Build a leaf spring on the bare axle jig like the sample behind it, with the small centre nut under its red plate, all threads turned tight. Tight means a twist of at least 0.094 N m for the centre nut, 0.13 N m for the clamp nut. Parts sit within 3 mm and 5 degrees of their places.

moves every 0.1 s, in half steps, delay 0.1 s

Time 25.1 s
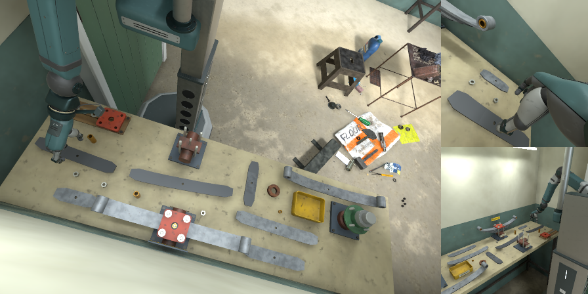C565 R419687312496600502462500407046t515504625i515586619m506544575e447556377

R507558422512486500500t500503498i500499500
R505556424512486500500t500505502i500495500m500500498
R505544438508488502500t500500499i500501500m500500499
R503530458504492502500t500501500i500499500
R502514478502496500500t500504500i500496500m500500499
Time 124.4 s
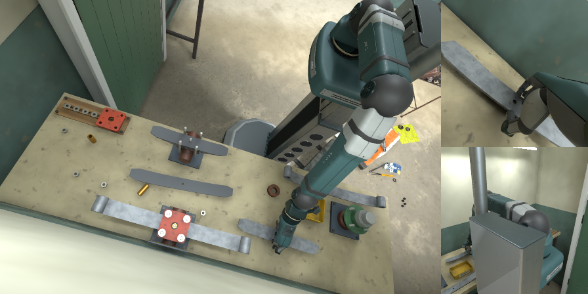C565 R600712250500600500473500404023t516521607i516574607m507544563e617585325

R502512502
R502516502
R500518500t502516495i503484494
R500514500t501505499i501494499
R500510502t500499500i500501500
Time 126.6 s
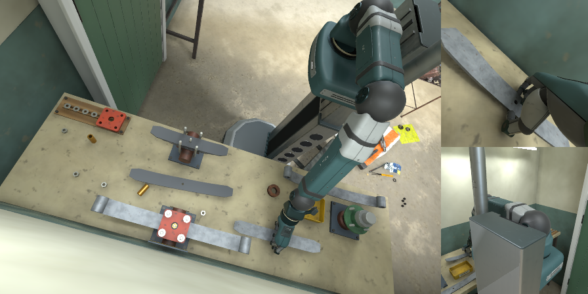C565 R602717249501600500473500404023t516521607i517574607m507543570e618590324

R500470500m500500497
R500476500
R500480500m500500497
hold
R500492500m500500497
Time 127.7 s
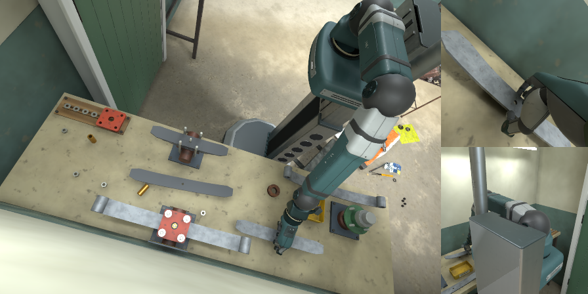C565 R601710249501600500473500404024t516521607i516574608m507545563e618584325

R509448540500498502500
R511452560
R513454570
R513454572
R513454570
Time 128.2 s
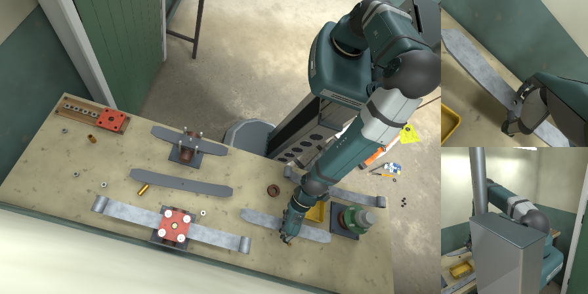C565 R604699260499600500474499404024t516521607i516574608m507545563e618568328

R513456572502500502500
R513456572
R515456572
R515454570500500502500
R513456570
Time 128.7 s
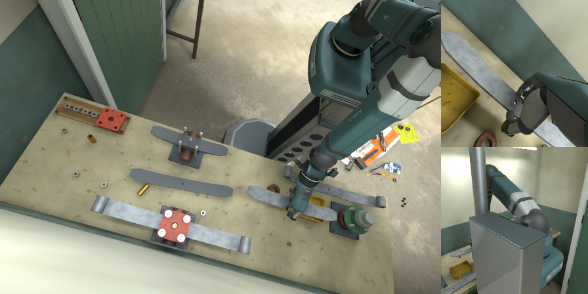C565 R607689279499600500474499404024t516521607i516574608m507545563e619553335

R513456570
R513456570
R511460562502500502500
R511466552
R507476536
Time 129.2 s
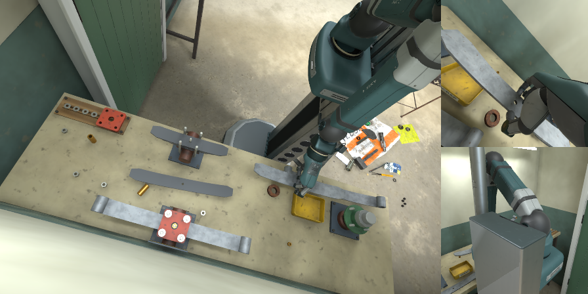C565 R610678296497600500474499403024t516521607i516574608m507545563e621540343

R504484522
R502490510
hold
hold
hold
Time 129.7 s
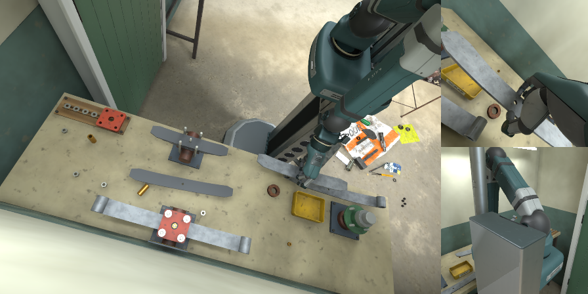C565 R611675301497600500474499403024t516521607i516574608m507545563e622536347

B502500500
R500496502 B509500500
B519500500
B530500500
B539500500
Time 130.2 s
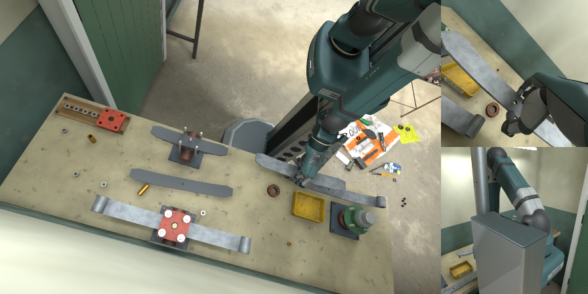C565 R608675302497600500474499403024t516521607i516574608m507545563e618536347

B548500500
B555500500
B561500499
B566500499
B570500500
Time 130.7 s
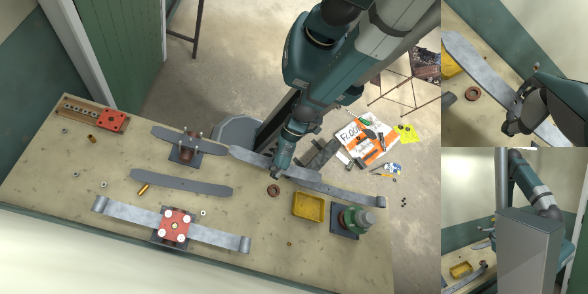C565 R583675309497600500474500403024t516521607i516574608m507545563e594536354

B571500500
B572500500
B571500500
B569500500
B563500500
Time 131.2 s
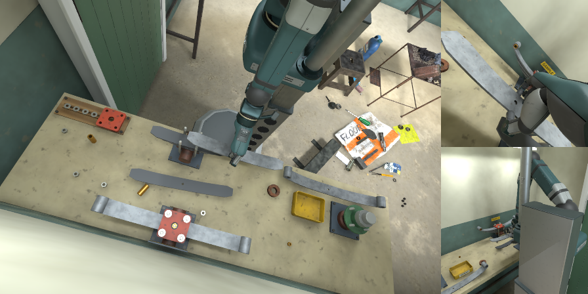C565 R547675318497600500474500403024t516521607i516574608m507545563e558536363

B558500500
B550500500
B542500499
B533500499
B524500500
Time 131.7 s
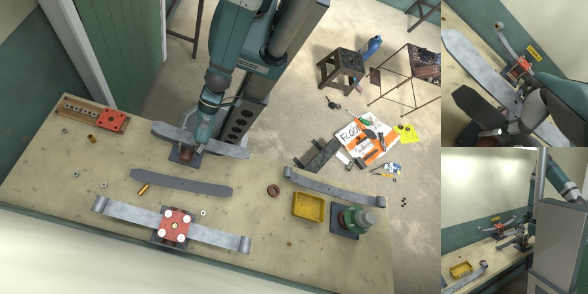C565 R520675325497600500474500403024t516521607i516574608m507545563e530536370

B514500500
hold
hold
hold
hold
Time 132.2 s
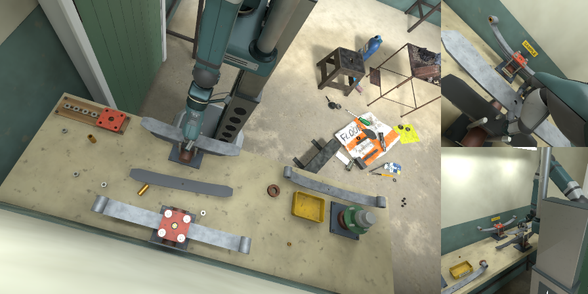C565 R513675327497600500474500404024t516521607i516574608m507545563e524536372

hold
hold
hold
hold
hold
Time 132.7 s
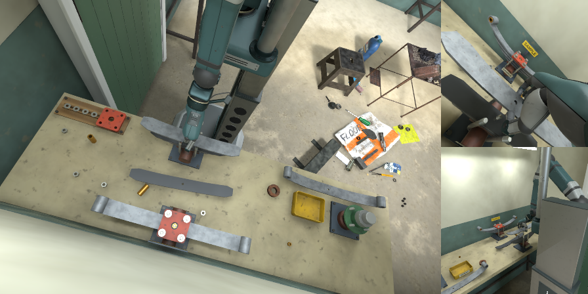C565 R513675327497600500474500404024t516521607i516574608m507545563e524536372

hold
R502500508
R502506514
R500516522500500502500
R500522524
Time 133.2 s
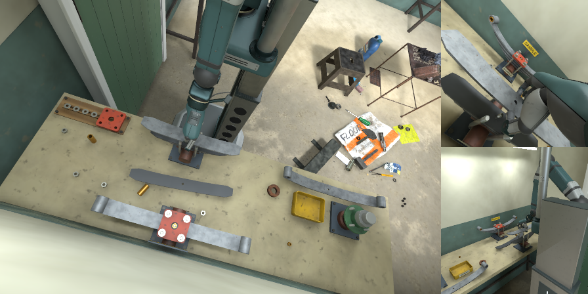C565 R513676328497600500474500404024t516521607i516574608m507545563e523537371

R500526520
R502526510
R500528502
R500528500
R500528500
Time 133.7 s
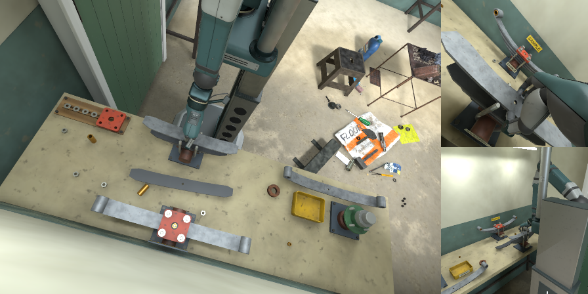C565 R513684331496600500474499404024t516521607i516574608m507545563e521543366

R502528502
R502524502
R500518500
R500508500
hold
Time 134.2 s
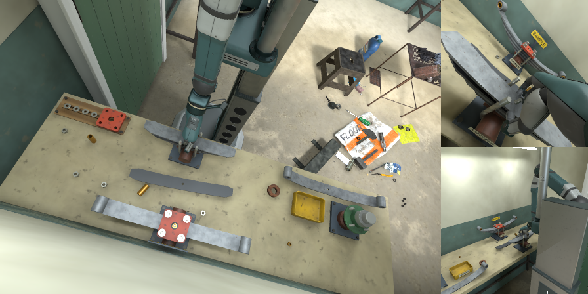C565 R513692331496600500474499404024t516521607i516574608m507545563e520551361

hold
R502500502t502516495i503484494
Rt500505499i501494499
Rt500499500i500501500
Rt499497500i500502499
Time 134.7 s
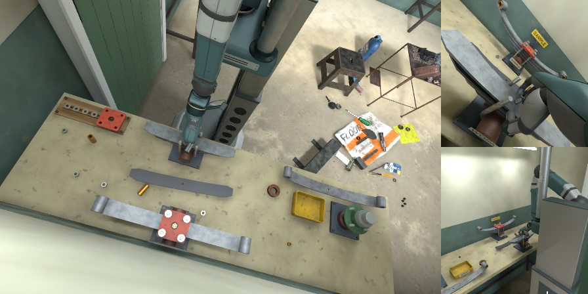C565 R513692331496600500474499404024t516521607i516575608m507545563e520551361

Rt498495501i499504500
hold
Rt500498501i499501501
Rt501499500
R500500502500498502500
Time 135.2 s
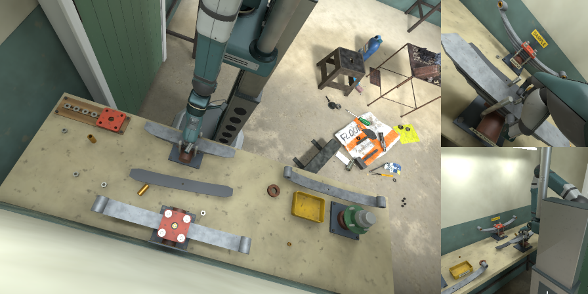C565 R513692331496600500474499404032t514516608i516579609m507546563e520551361

hold
R498498502i500500499
R498486502
R500466498t501504499i501495499m500498512
R502440488t501506500i500498500
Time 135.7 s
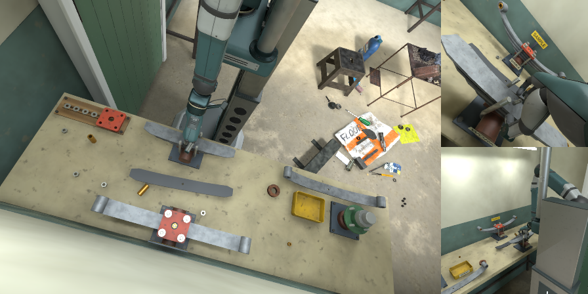C565 R513690331496600500475499403032t515515607i516579608m507545563e520550362

R505426472500498498500t501508499i501492498m500499506
R515442440500494498500t501504499i501495499m500500502
R522470408500490498500i501495500
R528492389502488498500i500496501
R528498385500490498500t500501500
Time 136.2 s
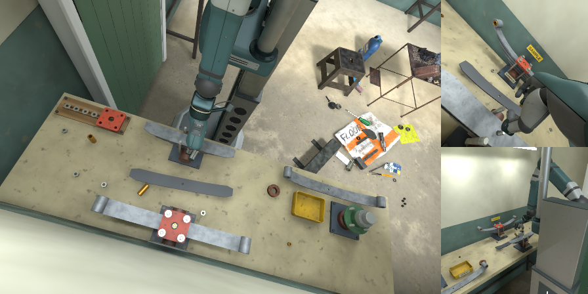C565 R517677317497600500479499402019t517523606i517570607m507543574e526539368

R530502389500492498500t500503500
R530510393498494498500t500507498i501493497m500500499
R526534402498494498500t501502500i500500499m500500501
R522560412i500502501
R521580424500496498500t500498501
